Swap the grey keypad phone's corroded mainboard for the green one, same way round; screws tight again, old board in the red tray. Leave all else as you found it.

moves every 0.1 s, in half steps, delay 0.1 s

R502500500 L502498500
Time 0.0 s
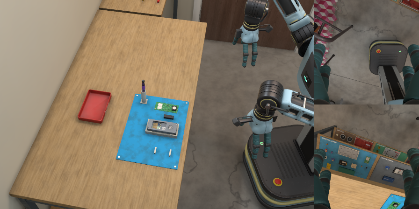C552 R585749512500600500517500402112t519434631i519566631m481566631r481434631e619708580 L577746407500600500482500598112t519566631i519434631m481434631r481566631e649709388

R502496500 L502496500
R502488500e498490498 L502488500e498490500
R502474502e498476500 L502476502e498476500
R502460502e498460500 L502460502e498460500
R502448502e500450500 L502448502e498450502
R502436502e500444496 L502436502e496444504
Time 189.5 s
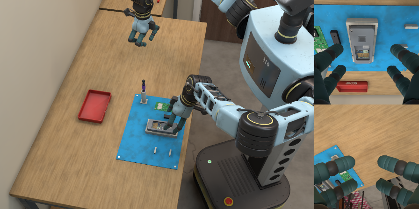C552 R484737513500600500559500581026t519479609i519521609m481520609r481480609e534691570 L512763439465594506482499402065t519541631i519459631m481459631r481541631e559683370

hold
R502498498 L502500500
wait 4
R504498496 L504498496
hold
R504498496
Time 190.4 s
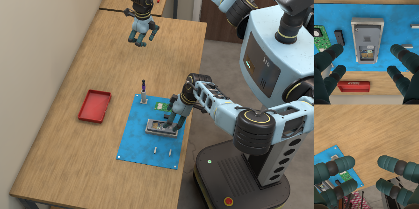C552 R484737513500600500559499581026t519479609i519521609m481520609r481480609e534691570 L512763439465593506482500402065t519541631i519459631m481459631r481541631e559683371

L502500498
L502500498
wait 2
Rt500499503i500502503m500502503r500498503
Rt500489513i500511513m500511513r500489513
Rt500475521i500528521m500528521r500472521
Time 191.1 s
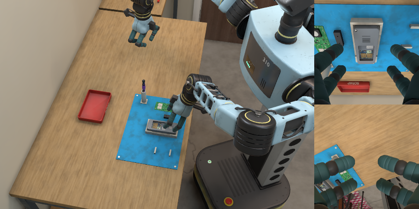C552 R484737513500600500559499581032t519476614i519524613m481523613r481477613e534691570 L512764439465593506482500402065t519541631i519459631m481459631r481541631e559683370

Rt500465519i500538519m500538519r500462519
Rt500467509i500533510m500533510r500467510
Ri500518503m500519503r500481503
Rt500491499i500510500m500510499r500490499
hold
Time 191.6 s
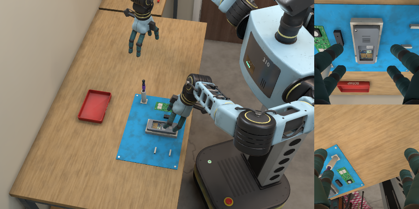C552 R484737513500600500559499581112t519435631i519563632m481563632r481437632e534691570 L512764439465593506482500402065t519541631i519459631m481459631r481541631e559683370

hold
L488516501500500504500t500497500i500505500m500505500r500495500
L472534504501498508500t500489499i500516498m500516498r500484498
L463550507501498510500t500496500i500506500m500506500r500494500
L463554507503498510500t500485498i500521496m500521496r500479496
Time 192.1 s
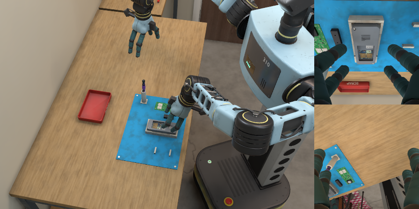C552 R484737513500600500559500581112t519434631i519566631m481565631r481434631e534691570 L508768439462592506483500401049t519534631i519469630m481469630r481531630e557686372

L472550504t500502501i500495501m500495501r500505501
L482542504
L492528501t500507501
hold
hold
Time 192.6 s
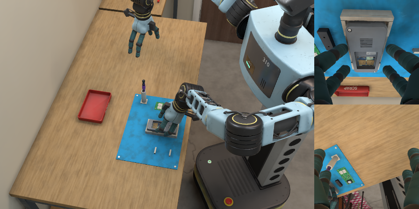C552 R484737513500600500559500581112t519434631i519566631m481565631r481434631e534691570 L504776440460591507483500401054t519536631i519465631m481465631r481535631e555691374

L502500500t500495500i500505500m500505500r500495500
hold
Lt500495500
Lt500495500i500506500m500506500r500495500
Lt500495500m500506500r500494500
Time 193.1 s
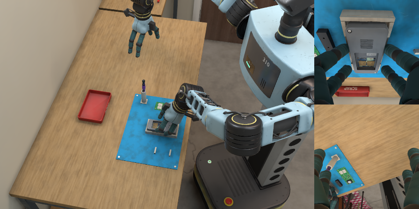C552 R484737513500600500559500581112t519434631i519566631m481565631r481434631e534691570 L503776440460591507483500401045t519530631i519469632m481470632r481530632e555691374

Lt500500499i500500499m500506500r500494500
Lm500506499r500494499
Lm500506499r500494499
Lm500506500r500494500
Lm500505500
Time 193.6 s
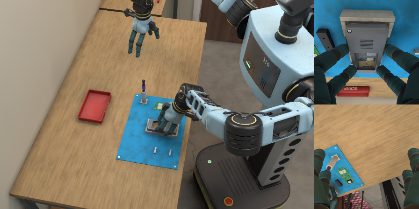C552 R484737513500600500559499581112t519434631i519566631m481565631r481434631e534691570 L503776440460591507483500401046t519531631i519468631m481479631r481522631e555691374

Lm500505500r500495500
Lm500505500r500495500
Lm500505500r500495500
Lm500505500r500495500
Lm500505500r500495500
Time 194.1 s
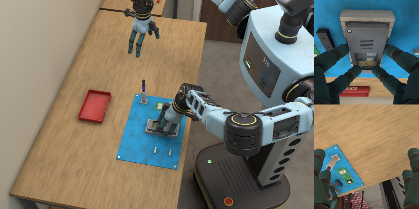C552 R484737513500600500559499581112t519434631i519566631m481565631r481434631e534691570 L503776440460591507483500401046t519531631i519468631m481486631r481515631e555691374

Lm500505500r500495500
Lm500505500r500495500
Lm500505500r500495500
Lm500505500r500495500
Lm500505500r500495500
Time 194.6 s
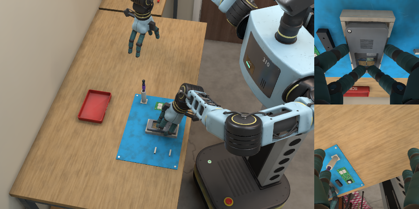C552 R484737513500600500559499581112t519434631i519566631m481565631r481434631e534691570 L503776440460591507483500401046t519531631i519468631m481493631r481508631e555691374

Lt500491498i500515497m500513493r500487493
Lt500480495i500530491m500525484r500475484
Lt500473491i500540483m500533474r500466474
hold
Lt500474490i500540482m500533474r500466474
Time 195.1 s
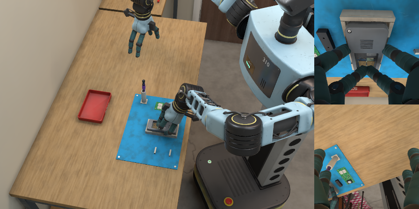C552 R484737513500600500559499581112t519434631i519566631m481565631r481434631e534691570 L503776440460591507483500401041t519528630i519471631m481496630r481505630e555691374

Lt500474491m500533475
hold
hold
L502500498497500494500
L500500500497500486500
L498502500496500478500
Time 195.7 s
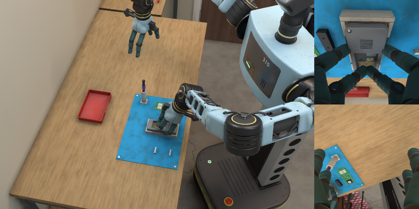C552 R484737513500600500559500581112t519434631i519566631m481565631r481434631e534691570 L503776440462592506483500401041t519528630i519471631m481496630r481505630e554691375

L498502500496500474500
L498502498495500470500
L498502500495500470500
L498502500496500472500
L500502500496500474500
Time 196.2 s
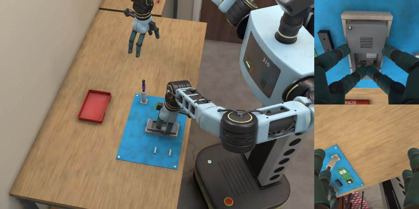C552 R484737513500600500559499581112t519434631i519566631m481565631r481434631e534691570 L503777440481598503483500401041t518528630i519471631m481496630r481505630e552694379

L500502500496500478500e490510523
L500504500496500480500
L500504500497500484500
L502504500497500488500
L502504500499500490500
